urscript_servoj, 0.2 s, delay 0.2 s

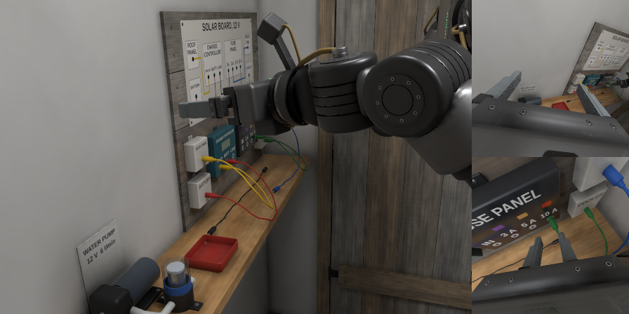R joints 23 24 4 93 -43 -71 -125, 648 -434 171, 64 -20 -74, -26 -96 3, 32. L joints -15 50 52 136 -57 -2 -98, 449 430 446, 90 -41 -15, -41 -91 -1, 110. Torso joints 917. Base. Camera 210 959 553, 36 -88 -31, -93 -36 -6
servoj([0.4052, 0.4201, 0.0659, 1.6163, -0.7474, -1.2417, -2.1837]) # right
rq_move(182) # right
servoj([-0.2559, 0.8697, 0.9120, 2.3703, -1.0001, -0.0314, -1.7017]) # left
rq_move(0) # left
set_torso([0.917])
set_base([0.000, 0.000, 0.0000])

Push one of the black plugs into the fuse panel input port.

servoj([0.4607, 0.5591, -0.5042, 1.6012, -0.1682, -1.3602, -1.9589]) # right
rq_move(175) # right
servoj([-0.2556, 0.8694, 0.9108, 2.3671, -0.9997, -0.0302, -1.7041]) # left
set_base([0.000, 0.000, 0.0002])
